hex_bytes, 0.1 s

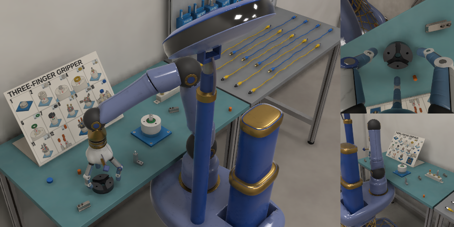R -229 1120 1108, 1 100 0, -99 1 14, 96, tips 0 -57 147, 48 28 147, -48 27 147. Base. Camera 1170, 1 61 80, 100 -1 0

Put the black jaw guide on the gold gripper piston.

80080480B80080080052E800800800800800800800800800800800800
